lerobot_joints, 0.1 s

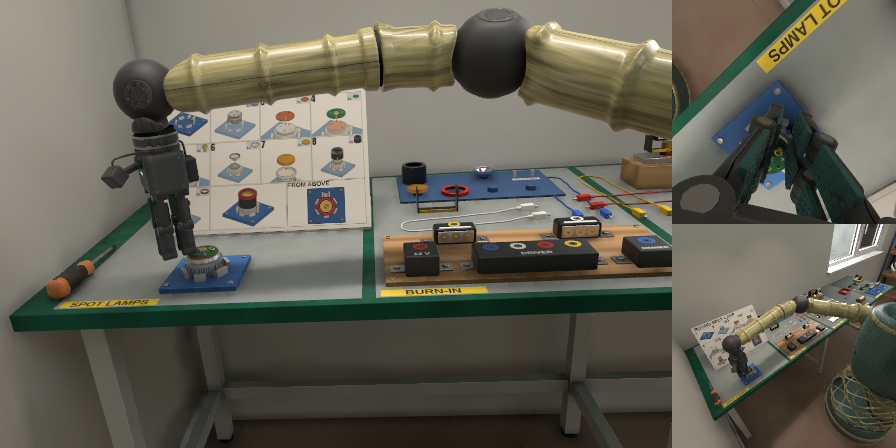R joints 104 -7 77 55 110 87 -26, 839 276 67, -1 0 -100, 100 -8 -1, 14. Torso joints 398. Base. Camera 62 479 367, 79 -51 -35, -56 -82 -7
{"j1.pos": 104.2, "j2.pos": -7.2, "j3.pos": 77.3, "j4.pos": 54.5, "j5.pos": 110.1, "j6.pos": 86.9, "j7.pos": -25.9, "grip.pos": 12, "t1.pos": 397.6, "forward.pos": 0.0, "left.pos": 0.0, "turn_left.pos": 0.0}

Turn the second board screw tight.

{"j1.pos": 104.1, "j2.pos": -7.1, "j3.pos": 77.6, "j4.pos": 54.8, "j5.pos": 109.8, "j6.pos": 87.1, "j7.pos": -29.6, "grip.pos": 7, "t1.pos": 397.6, "forward.pos": 0.1, "left.pos": 0.0, "turn_left.pos": 0.0}
